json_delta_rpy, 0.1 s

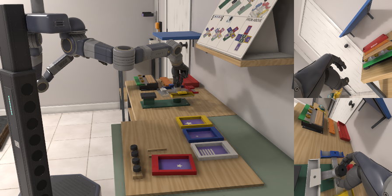R 516 -497 115, 0 0 -100, 96 28 0, 46, tips 15 16 125, 23 77 125, 6 77 125, -10 40 66, -22 40 59. L 561 117 162, 63 -11 -77, -72 30 -63, 27, tips 15 -26 124, 24 -68 125, 6 -68 125, -10 -40 66, -22 -39 60. Base. Camera -716 -1370 517, 71 63 -31, 66 -75 -2

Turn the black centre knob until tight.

{"right": {"position": {"x": 0.3, "y": -0.5, "z": 0.1}, "rotation": {"roll": -0.1, "pitch": -0.1, "yaw": 10.4}, "grip": 0.38, "thumb": {"thumb_x": 0.0, "thumb_y": 2.0, "thumb_z": 0.0}, "index": {"index_x": 0.0, "index_y": -1.5, "index_z": 0.0}, "middle": {"middle_x": 0.0, "middle_y": -1.6, "middle_z": 0.0}}}
